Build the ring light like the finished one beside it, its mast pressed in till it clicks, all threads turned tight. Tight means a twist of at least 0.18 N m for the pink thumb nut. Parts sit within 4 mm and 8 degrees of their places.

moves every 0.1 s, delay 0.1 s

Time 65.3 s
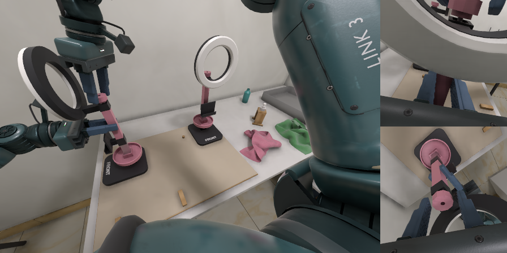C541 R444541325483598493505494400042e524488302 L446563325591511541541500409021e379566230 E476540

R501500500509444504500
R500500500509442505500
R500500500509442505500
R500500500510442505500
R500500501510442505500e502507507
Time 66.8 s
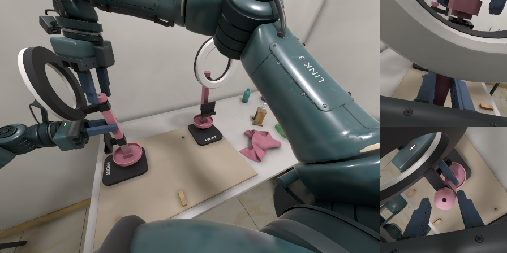C541 R444541324484598493484505599042e525503316 L446563325591511541541500409021e379566230 E476540

R500499500509442505500
R500500500509442504500
R500500500509446504484
R500500500506466503500
R500500500502487501500
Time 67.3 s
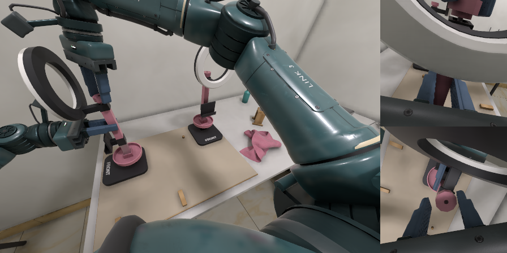C541 R444541325484598493409488538033e525508318 L446563325591511541541500409021e379566230 E476540

hold
R501500499499504499500e501496498
R501500498496524498493
R501500498492546496504
R501501498490556495500
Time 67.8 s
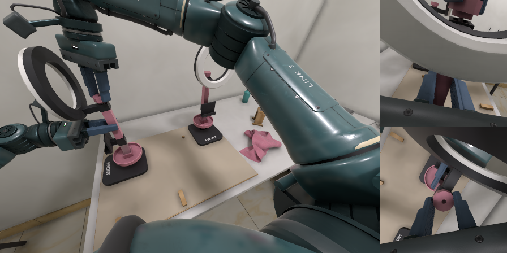C541 R444541325484598494417490555030e525506317 L446563325591511541541500409021e379566230 E476540

R501501498490558495500
R501501498490559495500
R501502498489559495500e501490494
R501502498488559495500
R501502498488559494500
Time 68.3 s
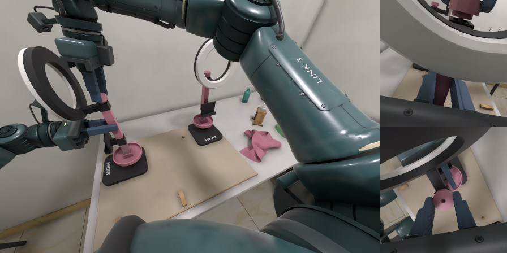C541 R444540325483598494508507599030e526501314 L446562326591511541541500409021e379566230 E476540

R501502498489559494500
R500501498489559495500
R500501498489559496500
R500502498489559496500e500489492
R501502499489559495500
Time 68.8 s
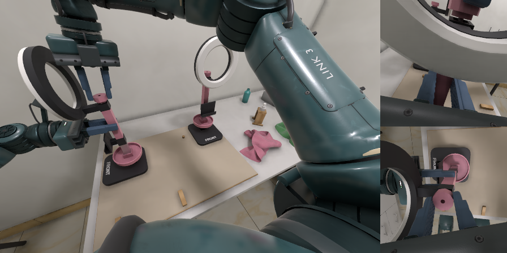C541 R444540325484598494591517538030e526496311 L446562326591511541541500409021e379566230 E476540

R501502499489559495500
R501502499490559495500
R501502499490559494500
R501502499490559494500
R502503499490559494500
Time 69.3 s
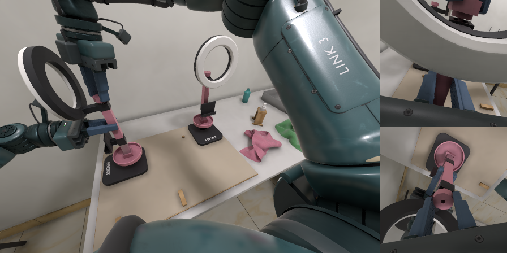C541 R444540325483598494576509436030e525491306 L446562326591511541541500409021e379566231 E476540

R502502498489559494500e496489487
R502502498490555495500
R502502498493535496500
R502502498496514497500
hold
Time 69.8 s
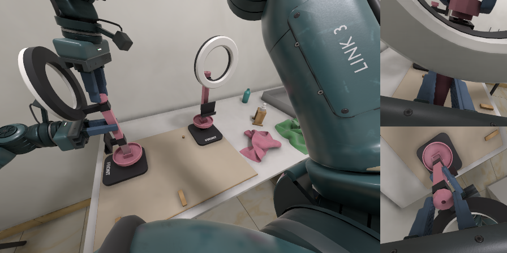C541 R444540325483598495504495400029e523488301 L446563326591511541541500409021e379566230 E476540

R502502497498501499500
L499500500500500500500
hold
R502502498499496499513
R502502498502476501500
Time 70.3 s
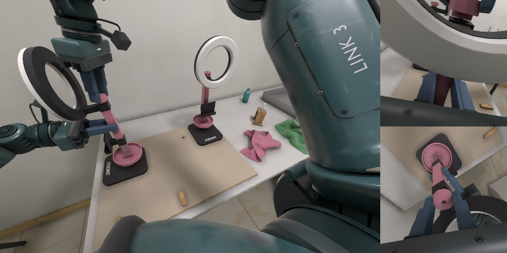C541 R444540325483598495503495400029e524488302 L446563325591511540541500409021e379566231 E476540

R501502498506455503500
R500500500508445504500
R500500500509442504500
R500500500509442504500
R500500500509442505500e502508508
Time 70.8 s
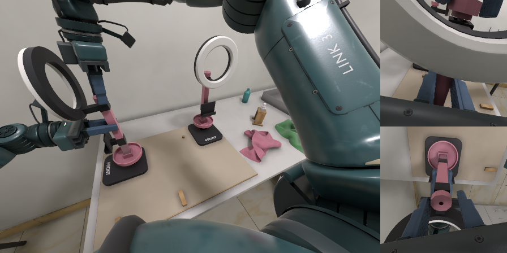C541 R444541324484598493579508439042e525493308 L446563326591511541541500409021e379566231 E476540

R500500500509443505500
R500500500510443505500
R500500500510442505500
R500500500510442505500
R500500500509442504500
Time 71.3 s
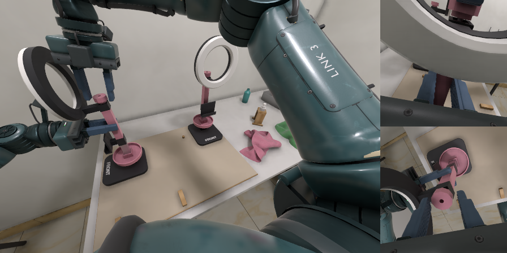C541 R445541324484598493589517543042e526498312 L446563326591511541541500409021e379566231 E476540

R500500500509442504500
R499501500509442505500e500507505
R500500500510442505500
R500500500510442505500
R500500500509442505500
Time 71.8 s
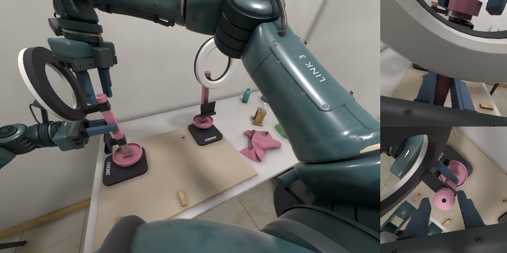C541 R444541324484599493502507600042e525503315 L446563326591511541541500409021e379566231 E476540

R500500501509442504500
R500500500509442505500
R500500500509442505500
R500500500508450504483
R500500500502490501500e500498499
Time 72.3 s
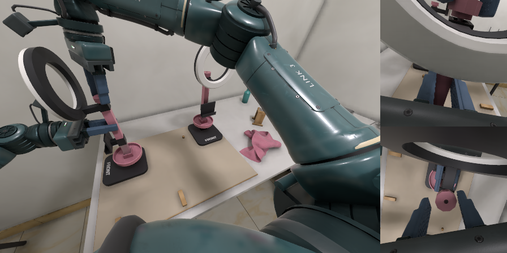C541 R445541325484598493414489549041e525508318 L446563326591511541541500409021e379566230 E476540

R500501499495533497500
R501501498491554495500
R501501498490559495500
R501502498489559495493
R501502498489559494504
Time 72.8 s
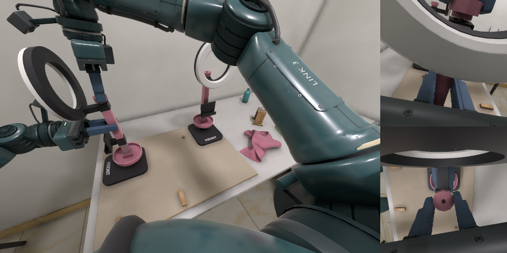C541 R444541325483598494463499593030e526504316 L446563325591511541541500409021e379566231 E476540

R501502498489559494500e500489493
R501501498489560495500
R501502498489560495500
R501502498489559495500
R500502498489559495500
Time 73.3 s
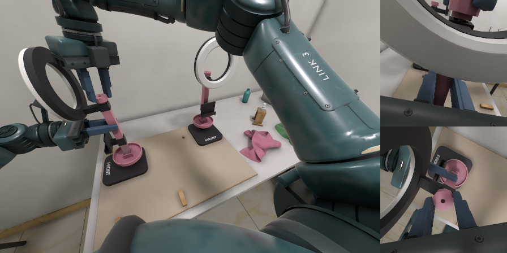C541 R444541325484599494564515575030e525499313 L446563326591511541541500409021e379566231 E476540

R500502498489559496500
R501502498489560495500
R501502499489560495500e499489490
R501502499489560494500
R501503499490559494500
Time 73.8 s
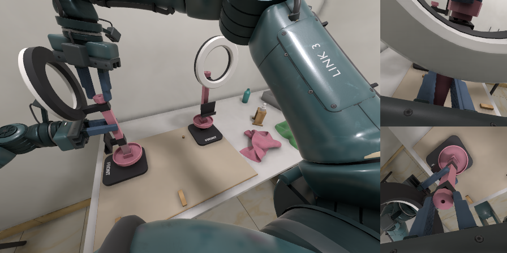C541 R444540325483598493596515475030e525493308 L446563326591511541541500409021e379566231 E476540

R501503499490559494500
R502503498490559494500
R502503498489560494500
R502502498490556494500
R502502498493535496500
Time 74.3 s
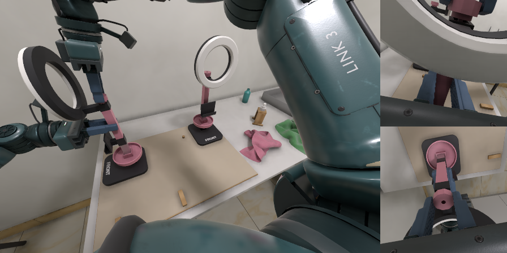C541 R444541325483598494523499403029e524489303 L446563326591511541541500409021e379566231 E476540

R502502498496514498500
hold
hold
R502501497502477501513e500502504
R502501497506452502500
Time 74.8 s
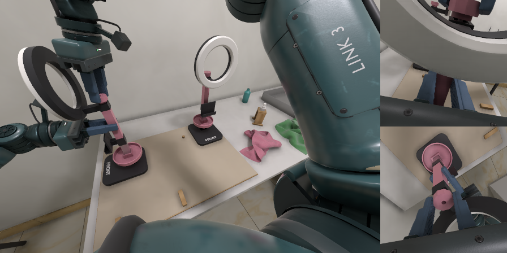C541 R444541325483598495506496400029e524488303 L446563325591511541541500409021e379566231 E476540

R501501499508443504500
R500500501508443504500
R500500500509442504500
R500500500510442505500
R500500500509442505500
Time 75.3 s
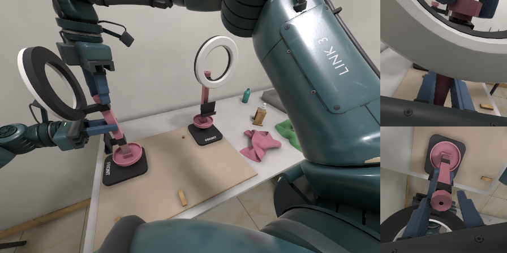C541 R444541324484598493590512457042e525494309 L446563326591511541541500409021e379566230 E476540

R500500500509442504500e500508507
R500500500510441505500
R500500500510442505500
R500500500509442505500
R499500500509442504500
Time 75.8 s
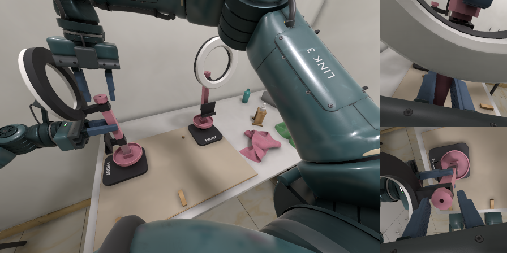C541 R444541324484598493577517561042e526499313 L446563326591511541541500409021e379566230 E476540

R500500500510442505500
R500501500510442505500e500507504
R500500500509443505500
R500500500509442504500
R500500500509442504500
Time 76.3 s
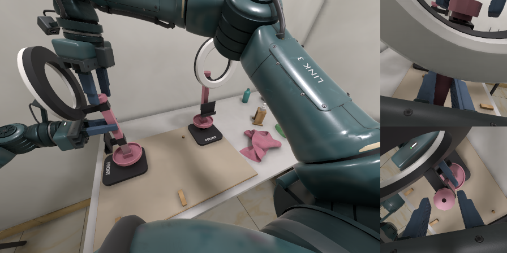C541 R444541324484598493480504598042e525504316 L446562326591511541541500409021e379566231 E476540

R500500500509442505500
R500500500510442505500
R500500500508450504483
R500500500502490501500e500498500
R500500500495533497500
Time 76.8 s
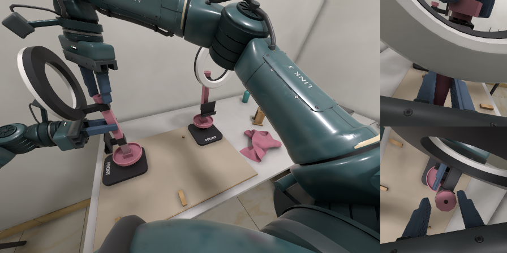C541 R444541324484598493409488540036e525507318 L446563326591511541541500409021e379566231 E476540

R501501499491554495500
R502501499490559495500
R502501499489560495500
R502502498489560494493e501490494
R502502498489560494504
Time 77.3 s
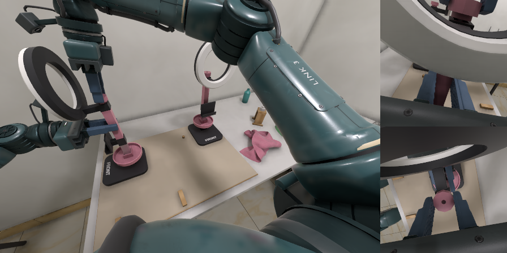C541 R444541325483598494483503598030e526503316 L446563326591511541541500409021e379566231 E476540

R502502498489559494500
R501502498489559495500
R501502498489559495500
R501502498489559495500
R501502498489559495500e500489492
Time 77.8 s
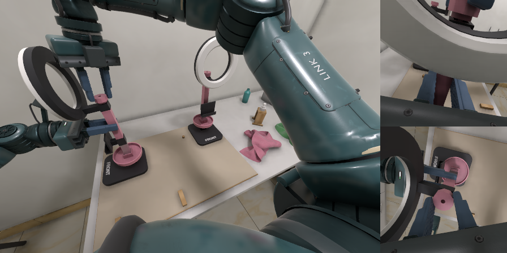C541 R444541325484598494579517559030e526498312 L446563326591511541541500409021e379566231 E476540

R501503498489559495500
R501503498490559495500
R501503498490559494500
R501503498489560494500
R501503498489559494500
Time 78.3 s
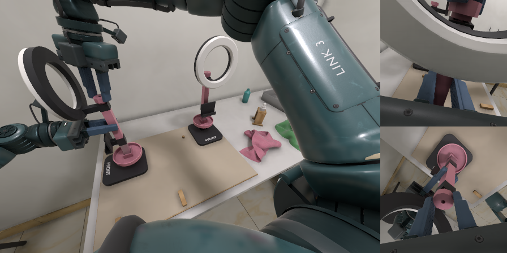C541 R444541325483598494588513455030e526493308 L446563326591511541541500409021e379566231 E476540

R501503498489559494500e495489487
R501503498489560494500
R502502498490556494504
R502502498493535496500
R502501497496514498500
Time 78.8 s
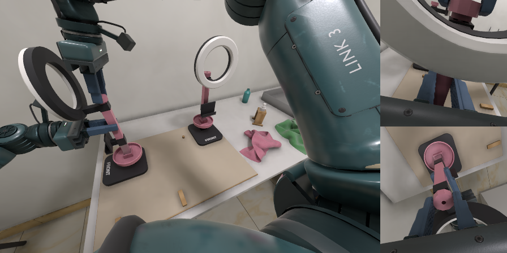C541 R444541325483598495508496400029e524488302 L446563325591511541541500409021e379566231 E476540

hold
hold
hold
hold
R502501498502476501513
R502501498506452502500
